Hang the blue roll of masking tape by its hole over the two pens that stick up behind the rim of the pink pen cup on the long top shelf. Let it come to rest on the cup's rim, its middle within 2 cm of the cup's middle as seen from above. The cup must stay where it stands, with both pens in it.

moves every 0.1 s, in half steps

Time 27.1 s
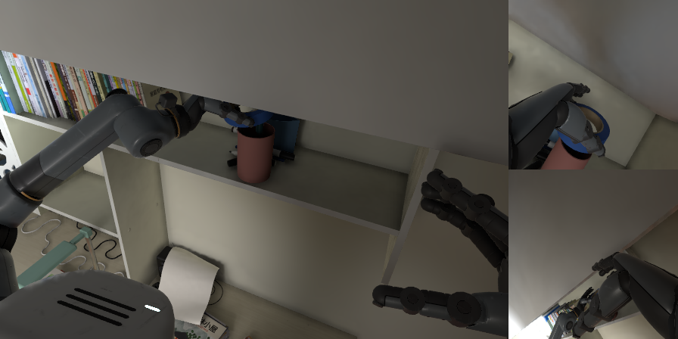C534 R537556308418497558553459574096t517487622i529606624m506607625r482607621e592652269 L498577425598517512506532405096t508497625i531373612m506363615r480378615e380622368

hold
hold
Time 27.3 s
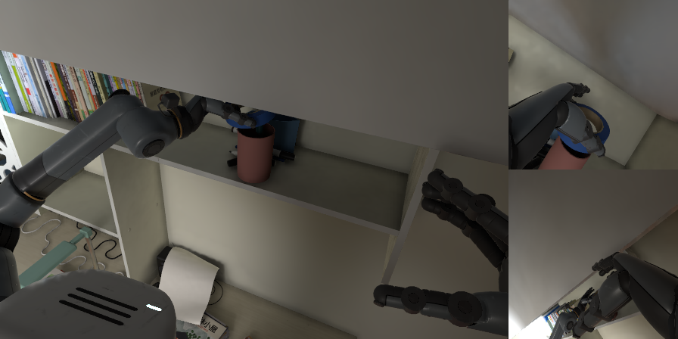C534 R537556308418497558553459574096t517487622i529606624m506607625r482607621e592652269 L498578425598517511506531405096t508497625i531373612m506363615r480378615e381622369

hold
hold
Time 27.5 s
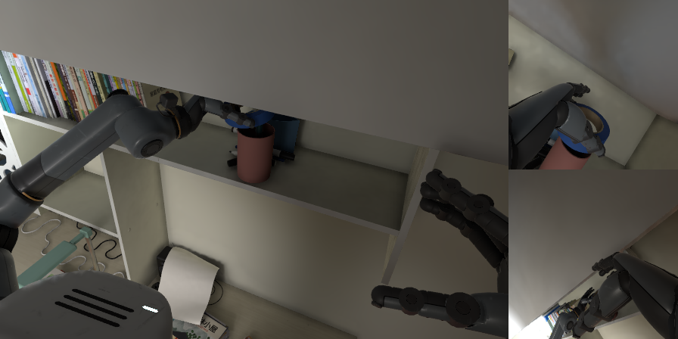C534 R536556308418497558553459574096t517487622i529606624m506607625r482607621e592652269 L497578425598517512506531405096t508497625i531373612m506363615r480378615e381622369

L502500500
hold
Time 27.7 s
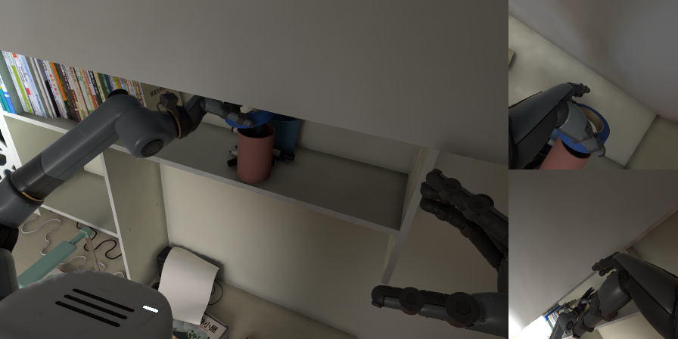C534 R537556308418497558553459574096t517487622i529606624m506607625r482607621e592652269 L498578425598517512506531405096t508497625i531373612m506363615r480378615e381622369

hold
L500502500500502502500
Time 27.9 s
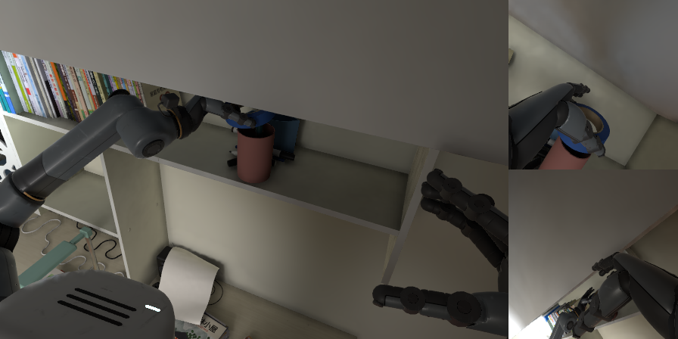C534 R537556308418497557553459574096t517487622i529606624m506607625r482607621e592652269 L498578425598517511506531405096t508497625i531373612m506363615r480378615e381622369

L500504500497502506500
L504508503497500508500
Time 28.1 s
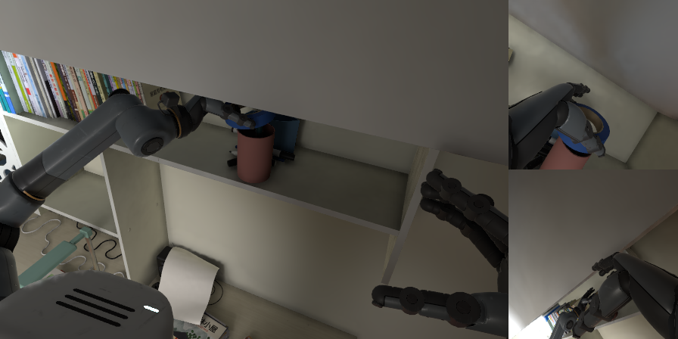C534 R536556308418497557553459574096t517487622i529606624m506607625r482607621e592652269 L498578425597520511504530405096t508497625i531373612m506363615r480378615e381622369

L506508503497500508500
L506508503495500507500
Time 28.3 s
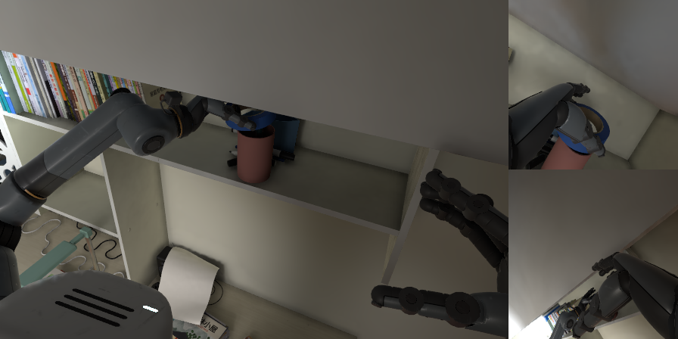C534 R536556308418497558553459574096t517487622i529606624m506607625r482607621e592652269 L498580425597523510503529404096t508497625i531373612m506363615r480378615e382622369

L506506503495500505500
L506508503497500508500
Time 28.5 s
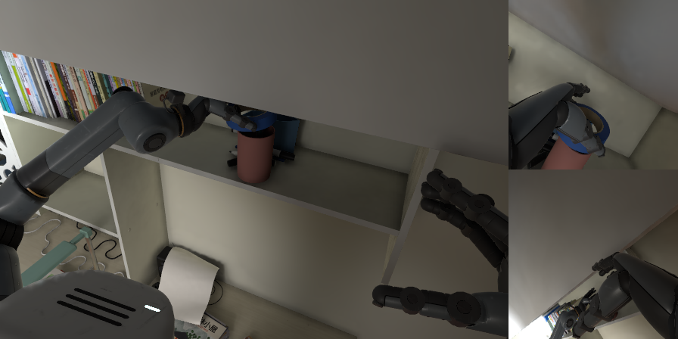C534 R537556308418497558553459574096t517487622i529606624m506607625r482607621e592652269 L499581426596525510503527404096t508497625i531373612m506363615r480378615e382621370

L504508503497500508500
L504508503497500508500
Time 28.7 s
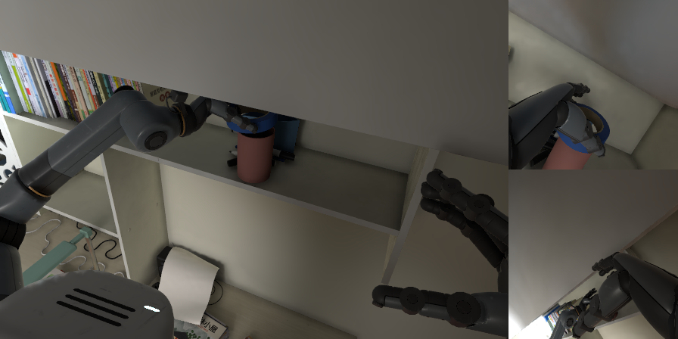C534 R537556308418497558553459574096t517487622i529606624m506607625r482607621e592652269 L500582426596528509502526403096t508497625i531373612m506363615r480378615e383621370

L504508503497500508500
L506508503497500508500
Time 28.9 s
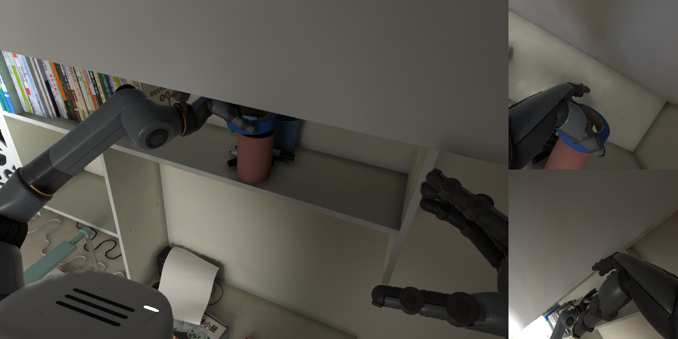C534 R537556308418497558553459574096t517487622i529606624m506607625r482607621e592652269 L500583427595531509501524403096t508497625i531373612m506363615r480378615e384621371

L506506503497500506500
L506508503495500505500
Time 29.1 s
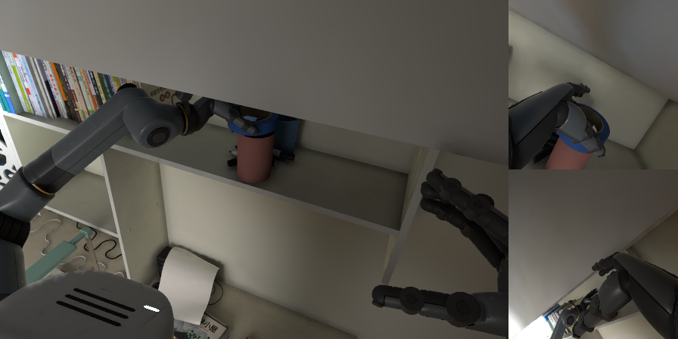C534 R537556308418497558553459574096t517487622i529606624m506607625r482607621e592652269 L501584427594533509501523403096t508497625i531373612m506363615r480378615e385621371

L504508503497500508500
L502508502497500506500
